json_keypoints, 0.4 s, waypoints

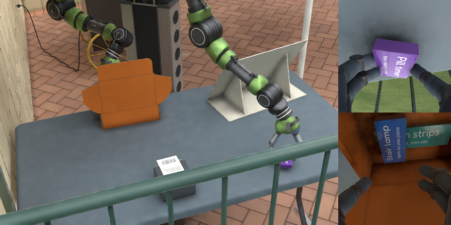R 231 -24 870, 35 26 -90, -59 81 0, 69, tips 0 -43 145, 12 43 147, -12 42 146. L 301 726 776, 43 10 -90, -22 98 0, 44, tips 0 31 145, 12 -33 147, -12 -28 146. Base. Camera 1626 885 1876, -75 -35 -57, -39 92 -5
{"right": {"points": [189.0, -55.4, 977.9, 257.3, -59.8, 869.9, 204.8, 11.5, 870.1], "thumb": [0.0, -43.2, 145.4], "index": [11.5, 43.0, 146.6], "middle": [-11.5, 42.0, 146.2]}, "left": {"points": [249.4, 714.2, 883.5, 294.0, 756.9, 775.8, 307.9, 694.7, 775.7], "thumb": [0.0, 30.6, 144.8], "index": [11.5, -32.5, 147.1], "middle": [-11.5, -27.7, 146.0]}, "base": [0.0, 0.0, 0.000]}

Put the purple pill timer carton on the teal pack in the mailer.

{"right": {"points": [188.8, -55.9, 977.9, 257.3, -60.4, 869.9, 204.5, 11.4, 870.2], "thumb": [0.0, -43.9, 145.4], "index": [11.5, 43.0, 146.7], "middle": [-11.5, 42.4, 146.2]}, "left": {"points": [249.1, 713.6, 930.7, 295.3, 748.9, 822.9, 305.8, 701.4, 822.9], "thumb": [0.0, 19.0, 142.2], "index": [11.5, -20.9, 144.8], "middle": [-11.5, -20.5, 144.6]}}
